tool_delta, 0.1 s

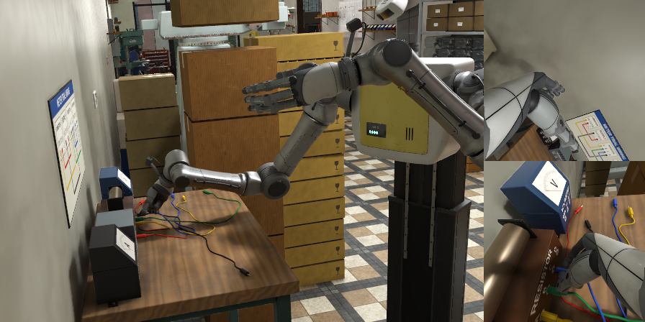R -386 618 1600, -55 71 -44, -18 41 89, 0, tips 18 38 122, 19 61 124, 7 49 68, -11 47 60. L 43 116 1001, -81 8 59, 56 -24 79, 104, tips 9 10 133, 25 -112 135, 7 -113 135, -11 -113 131. Base. Camera 656, -2 27 96, 100 6 0

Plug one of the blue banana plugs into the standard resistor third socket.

R504499504500500500499t502517493i504483490m500500500r500500500 L500500500500500500500 B500500500
